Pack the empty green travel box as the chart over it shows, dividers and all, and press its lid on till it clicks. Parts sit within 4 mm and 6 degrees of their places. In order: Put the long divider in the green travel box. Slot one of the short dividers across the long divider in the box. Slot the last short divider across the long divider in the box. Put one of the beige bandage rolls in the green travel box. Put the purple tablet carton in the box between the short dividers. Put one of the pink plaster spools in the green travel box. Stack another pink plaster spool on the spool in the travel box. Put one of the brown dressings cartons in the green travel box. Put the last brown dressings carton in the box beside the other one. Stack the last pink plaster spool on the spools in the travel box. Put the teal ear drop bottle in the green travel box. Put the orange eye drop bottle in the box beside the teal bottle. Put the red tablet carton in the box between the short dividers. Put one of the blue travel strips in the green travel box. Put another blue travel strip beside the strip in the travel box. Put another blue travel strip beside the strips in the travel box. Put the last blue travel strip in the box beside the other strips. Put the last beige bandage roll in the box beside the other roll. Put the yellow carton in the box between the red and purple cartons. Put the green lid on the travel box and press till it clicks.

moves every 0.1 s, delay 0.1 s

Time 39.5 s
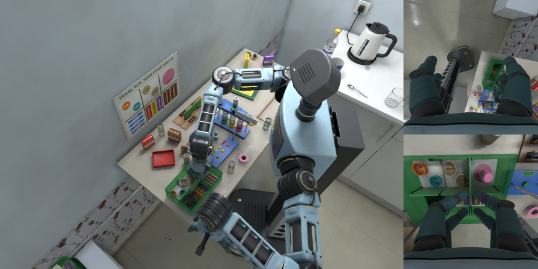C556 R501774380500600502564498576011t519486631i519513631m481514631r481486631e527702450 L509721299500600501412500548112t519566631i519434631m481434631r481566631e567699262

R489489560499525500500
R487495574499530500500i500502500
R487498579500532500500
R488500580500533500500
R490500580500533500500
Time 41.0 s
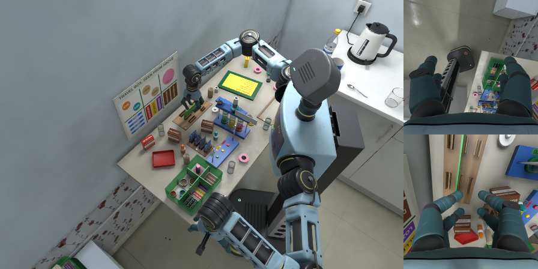C556 R493771475500600499588500452025t519479631i519521631m481520631r481480631e562699507 L509721299500600501412500548112t519566631i519434631m481434631r481566631e567700262

R500515525
R500512511501505500500
R501507502
R501504500
hold
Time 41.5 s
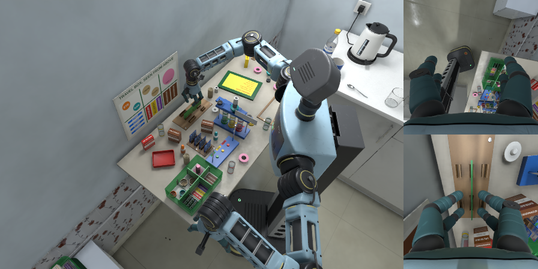C556 R493776488500600500577500436025t519479631i519521631m481520631r481480631e564701508 L509721299500600501412500548112t519566631i519434631m481434631r481566631e567700262

hold
R501500500
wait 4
R501499499
hold
hold
hold
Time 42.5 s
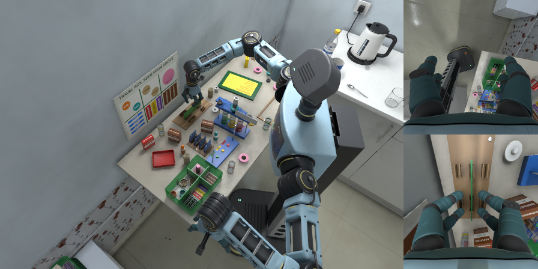C556 R493777487500600500577500436025t519479631i519521631m481520631r481480631e564701508 L509721299500600501412500548112t519566631i519434631m481434631r481566631e567700262

R501502498t500505500i500495500m500495500r500506500
R502505497
R502511497t500505500i500495500m500495500
R502517498t500503499i500495498m500495498r500506498
R501520499t500508497i500488495m500487495r500513495
R501519500t500501500i500499500m500499500r500499500
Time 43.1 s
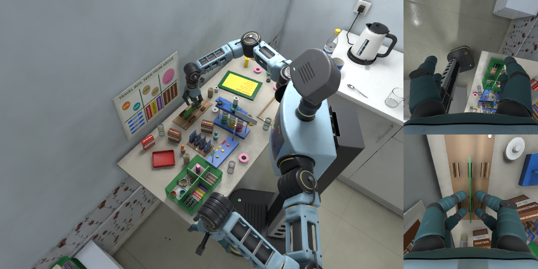C556 R493780486500600500577500436014t519485631i519515631m481515631r481486631e563702507 L509721299500600501412500548112t519566631i519434631m481434631r481566631e567700262

R501512500r500496501
Rm500506502r500494502
Rm500503501
hold
Rt500499500
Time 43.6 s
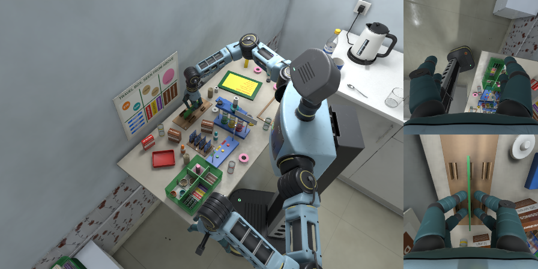C556 R493786486500600500577500437011t519486631i519513631m481514631r481486631e562704507 L509721299500600501412500548112t519566631i519434631m481434631r481566631e567700262

hold
Rt500504500i500496500m500496500r500504500
hold
Rt500504500i500496500m500496500r500504500
Rt500505500i500496500m500496500r500504500
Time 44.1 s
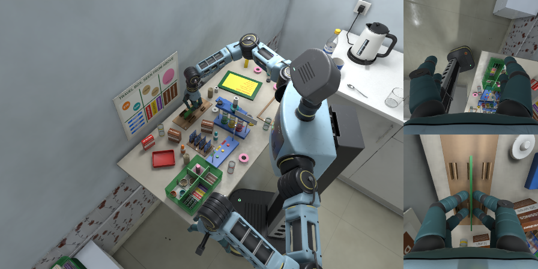C556 R493786486500600500577500436005t519489631i519511631m481511631r481489631e562704507 L509721299500600501412500548112t519566631i519434631m481434631r481566631e567700262

Ri500496500m500496500r500504500
Rt500505500i500496500m500496500r500504500
Rt500499500i500501500m500501500r500502500
Rt500503498i500495498m500495498r500504498
Rt500507496i500490495m500490495r500509495
Rt500509496i500486494m500486494r500512494
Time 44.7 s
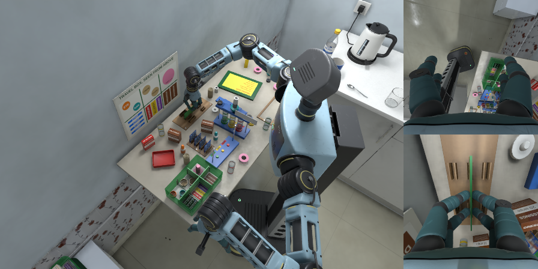C556 R493785486500600500577500437001t519492631i519509631m481509631r481492631e562704507 L509721299500600501412500548112t519566631i519434631m481434631r481566631e567700262

Ri500487494
Rm500488494
R501496500
R501485500
R501473497500499500500e502488502
R501463487500495500500
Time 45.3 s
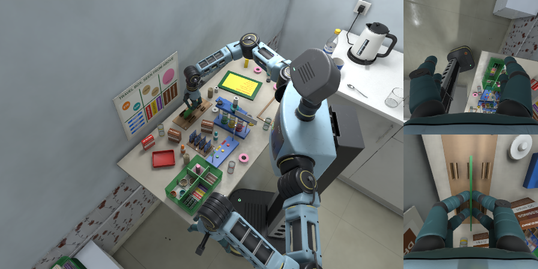C556 R493783486500600500577500436000t519493630i519508631m481507631r481493630e563704507 L509721299500600501412500548112t519566631i519434631m481434631r481566631e567700262

R501461473500489500500
R500465453500482500500
R499471437500476500500
R499477427500473500500
R500483423500472500500e465491473
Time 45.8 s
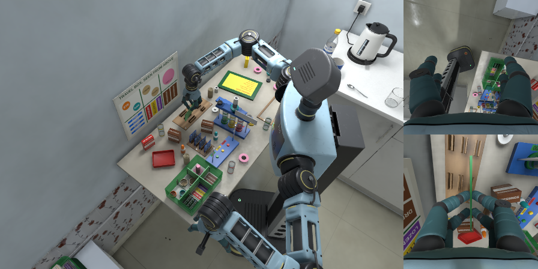C556 R492768469499600500590501456000t519493630i519508631m481507631r481493630e560698505 L509721299500600500412500548112t519566631i519434631m481434631r481566631e567700262

R501486422500472500500
R501488423499473500500
R502490423499474500500
R503492423499475500500
R504493422499476500500
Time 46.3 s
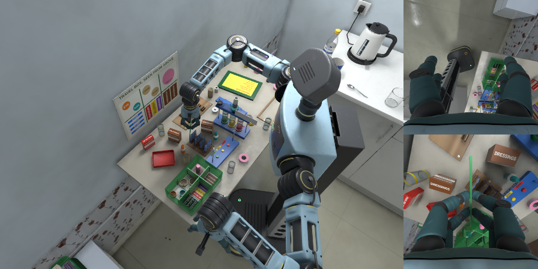C556 R491762434500600501600500496000t519493630i519508631m481507631r481493630e544695492 L509721299500600500412500548112t519566631i519434631m481434631r481566631e567699262

R504494422499476500500
R504496422499475500500e473498440
R504497422499473500500
R503497423499471500500
R501497423499468501500
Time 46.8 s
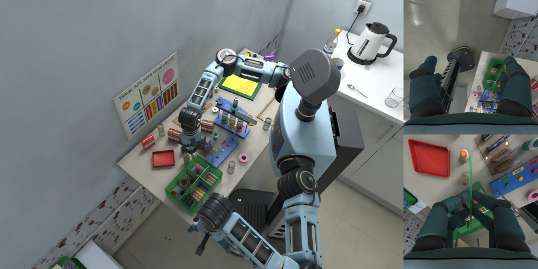C556 R491760399500600501594499535000t519493630i519508631m481507630r481493630e530694468 L509721299500600500412500548112t519566631i519434631m481434631r481566631e567700262

R500499424499466501500
R500503429499467501500
R500508443499473501500
R500512461499481501500
R500512481499490501500
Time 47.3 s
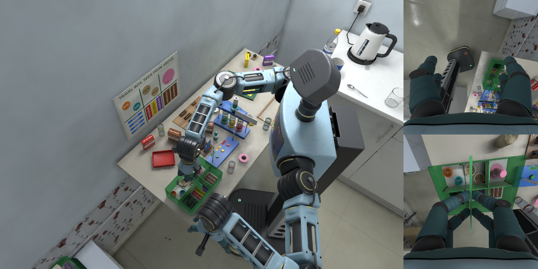C556 R490762368501600501568499573000t519493630i519508631m481507630r481493630e527698437 L509721298500600501412500548112t519566631i519434631m481434631r481566631e567700262

R500510494
R500507501
hold
hold
hold
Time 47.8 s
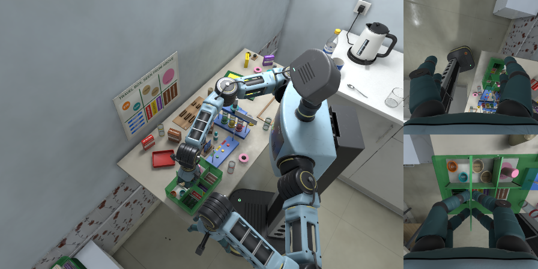C556 R490765365500600500563500577000t519493630i519508631m481507630r481493630e528701431 L509721299500600501412500548112t519566631i519434631m481434631r481566631e567700262

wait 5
R501499502
hold
hold
R502500502
hold
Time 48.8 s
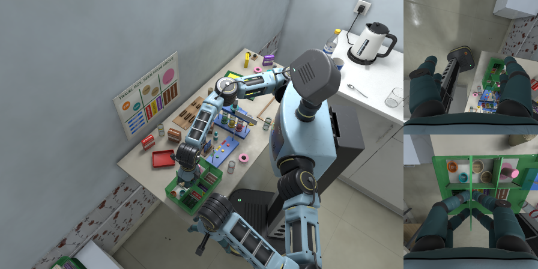C556 R490765365500600500564500577000t519493630i519508631m481507630r481493630e528701432 L509721299500600501412500548112t519566631i519434631m481434631r481566631e567700262

hold
R501499501500499498500
R500500501499499496500
R500502501499499496500
R500505501
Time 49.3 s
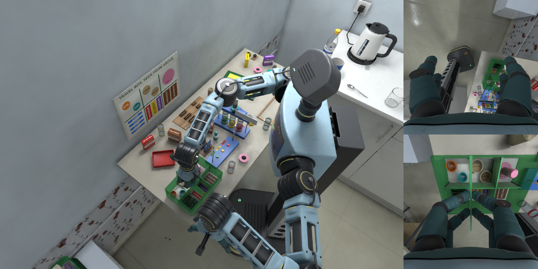C556 R490766365503600500563499578000t519493630i519508631m481507630r481493630e528701431 L509721299500600501412500548112t519566631i519434631m481434631r481566631e567700262

R499504502
R499502502
R501504501501500502500
R503508500502500503500
R503513499
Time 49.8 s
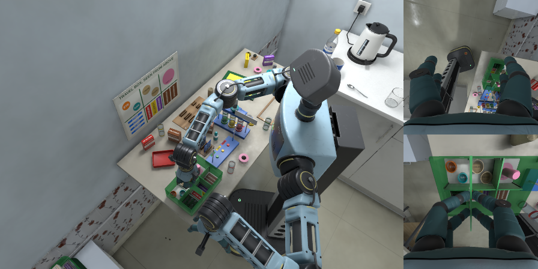C556 R489768366503600500563498578000t519493630i519508631m481507630r481493630e528702430 L509721299500600501412500548112t519566631i519434631m481434631r481566631e567700262

R503516500
R502521501
R501525501
R501525501
R502522501
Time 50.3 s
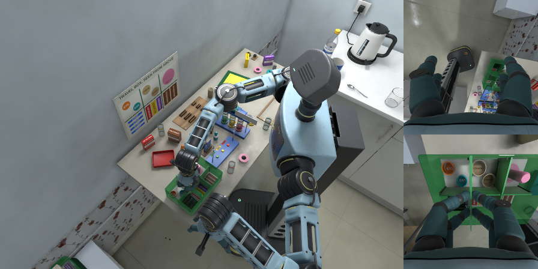C556 R489777365502600501563498578000t519493630i519508631m481507630r481493630e529706429 L509721299500600501412500548112t519566631i519434631m481434631r481566631e567700262

R502522501
R502523501
R501517501
hold
Rt500507497i500487493
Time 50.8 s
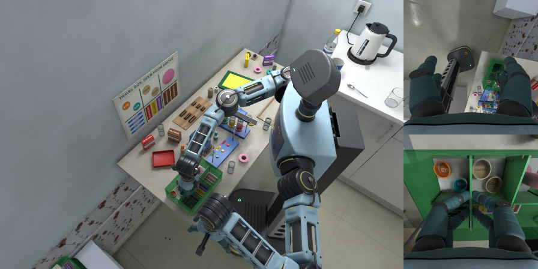C556 R489786365502600501563498578000t519493630i519508631m481507630r481493630e530712426 L509721299500600501412500548112t519566631i519434631m481434631r481566631e567700262

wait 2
Rt500503499i500493498m500494498r500506498
Rt500501500i500500501m500501500r500500501
Rt500498500i500502500m500502500r500498500
Rt500496500i500503500m500503500r500497500
Rr500497499
hold
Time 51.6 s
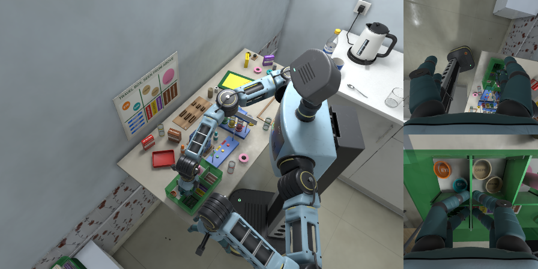C556 R489786365502600501563498578003t519491631i519510631m481510631r481491631e531712426 L509721299500600501412500548112t519566631i519434631m481434631r481566631e567700262

Rt500499500i500501500m500501500r500498500
Rt500499500i500501500m500501500
R502492501t500499500i500501500m500501500
R502481501i500501500m500501500
R501471501m500501500
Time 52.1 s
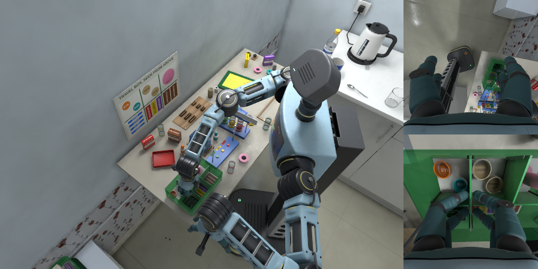C556 R490786365502600501563498578007t519488631i519512631m481512631r481488631e530712426 L509721299500600501412500548112t519566631i519434631m481434631r481566631e567700262

R501467502
R501473502r500499500
R502484502
hold
hold
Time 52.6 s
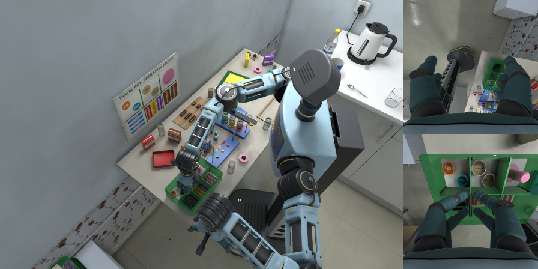C556 R489775365501600501563498578008t519488631i519512631m481512631r481488631e529706429 L509721299500600501412500548112t519566631i519434631m481434631r481566631e567700262

hold
hold
R502492509t500491500i500509500m500509500r500492500
R503485519t500479500i500521500m500520500r500480500
R504481539t500480500i500520500m500520500r500480500
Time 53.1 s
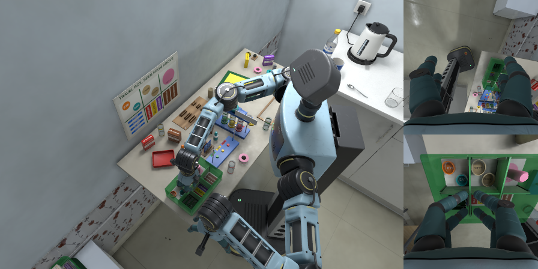C556 R490774366502600501563498578012t519486631i519514631m481514631r481486631e529705430 L509721299500600501412500548112t519566631i519434631m481434631r481566631e567700262

R506483556
R507486569
R508489574
R508491576
R510493576
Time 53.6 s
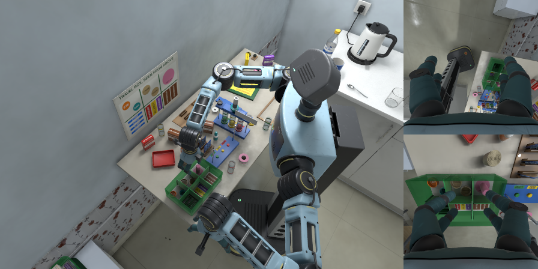C556 R492767389501600501563499578051t519466631i519534631m481534631r481466631e527699456 L509721299500600501412500548112t519566631i519434631m481434631r481566631e567700262

R511493576
R511493576
R512493576
R513493577501500500500e539494557
R514494576e542495551
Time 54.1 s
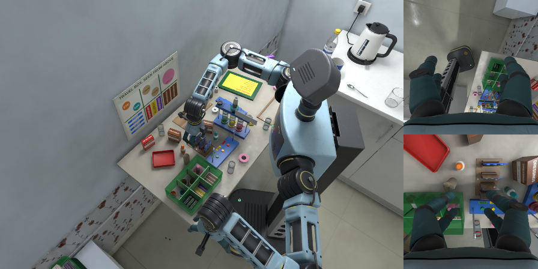C556 R497764421501600500563499578052t519466631i519534631m481534631r481466631e538696485 L509721299500600501412500548112t519566631i519434631m481434631r481566631e567700262

R515495576500500500500e547498548
R516497575e550501543
R517499575e552504538
R519502575e553506532
R520504575e554507527
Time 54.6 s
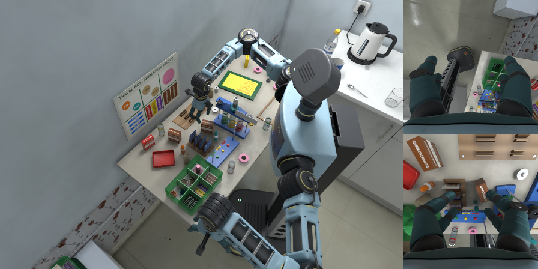C556 R504762454500600500563500578052t519466631i519534631m481534631r481466631e560695505 L509721299500600501412500548112t519566631i519434631m481434631r481566631e567700262

R520507574501501500500e554506522
R521509573
R522511573
R522513573500500500500
R522515572
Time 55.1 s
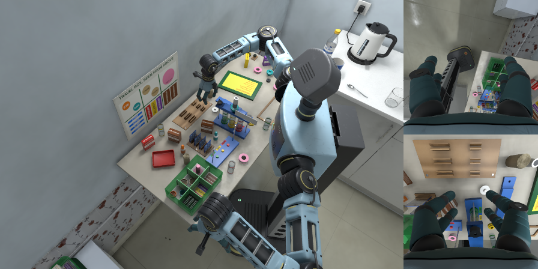C556 R513765486500600500563500577052t519466631i519534631m481534631r481466631e584699514 L509721299500600501412500548112t519566631i519434631m481434631r481566631e567700262

R521518568
R518519555
R513520540
R508517523
R504513510
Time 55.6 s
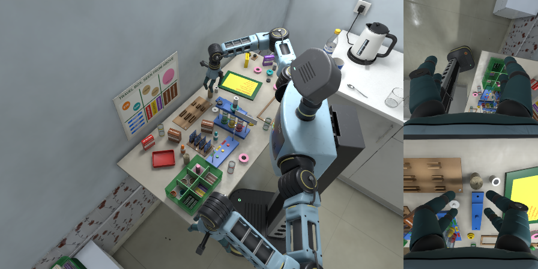C556 R522773512500600499563501577052t519466631i519534631m481534631r481466631e597702515 L509721299500600501412500548112t519566631i519434631m481434631r481566631e567700262

R502507502
R501504500
hold
hold
hold
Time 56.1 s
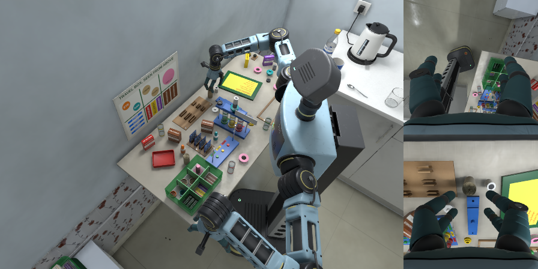C556 R523776515500600500563500577052t519466631i519534631m481534631r481466631e597702515 L509721299500600501412500548112t519566631i519434631m481434631r481566631e567700262

hold
hold
R501499498
hold
R501499498
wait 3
R500510498t500505500i500495500m500495500r500505500
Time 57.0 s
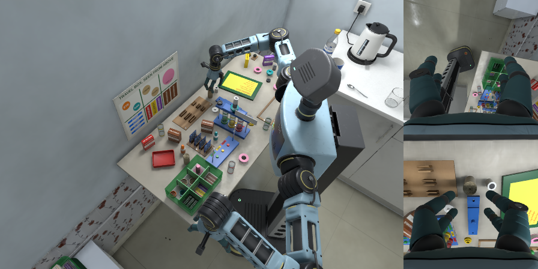C556 R523776515500600500563500577052t519466631i519534631m481534631r481466631e597702515 L509721299500600500412500548112t519566631i519434631m481434631r481566631e567700262

R500520498
R500524498500501499500t500505500i500495500m500495500r500505500
R500520499t500501500i500499500m500499500r500501500
R501512499t500507499i500489498m500489498r500510498
Rt500502500i500497500m500497500r500503500
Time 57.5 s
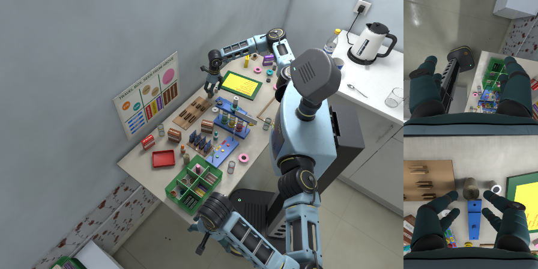C556 R522784514501600500564500577042t519471631i519529631m481529631r481471631e594703515 L509721299500600500412500548112t519566631i519434631m481434631r481566631e567700262

Rt500507499i500489498m500489498r500511498
Rt500499501i500502501m500502501r500498501
hold
Rt500505501i500496501m500496501r500503501
Rt500504500i500498500m500498500r500501500
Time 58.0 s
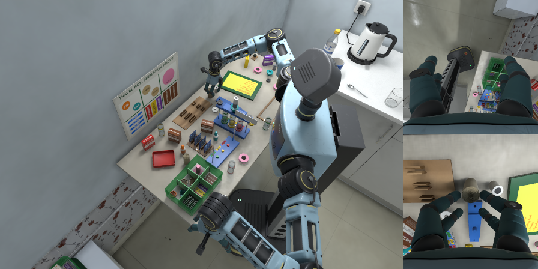C556 R522785514501600500564500577033t519475631i519524631m481524631r481476631e594703515 L509721299500600501412500548112t519566631i519434631m481434631r481566631e567700262

R501500500t500505498i500491498m500492498r500508498
Rt500501499i500499499m500495500r500505500
Ri500499500
Rt500499500m500497501r500503501
Rm500496500r500504500
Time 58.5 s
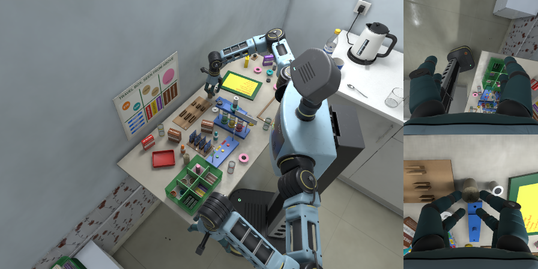C556 R522785514501600500564500577027t519478631i519522631m481517631r481482631e594703515 L509721299500600500412500548112t519566631i519434631m481434631r481566631e567700262

Ri500499500r500504500
Rt500503499i500494498m500496498r500503498
Rt500506499i500491497m500493497r500506498
hold
Rt500506499i500492498
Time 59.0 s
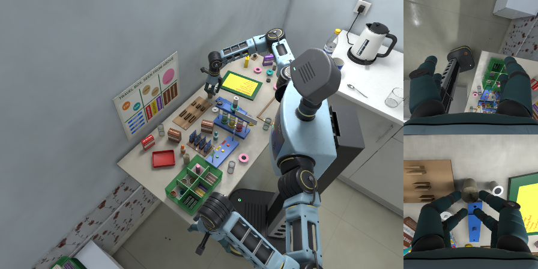C556 R522785514501600500564500577026t519478631i519520631m481511630r481487630e594703515 L509721299500600500412500548112t519566631i519434631m481434631r481566631e567700262

R501497500
R501488500
R500477498
R498467491
R495462480
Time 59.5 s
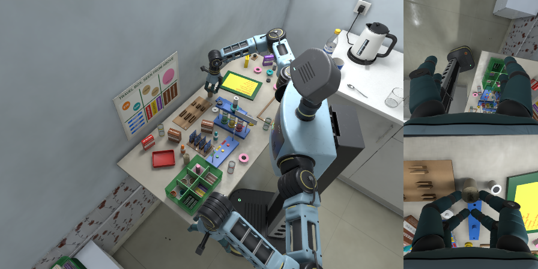C556 R522782514501600500564500577025t519479631i519520631m481508628r481491629e595703515 L509721299500600500412500548112t519566631i519434631m481434631r481566631e567700262

R490464463
R484468447
R481474436e468491497 Le500501500
R480479430e460488494
R481483429e457487492
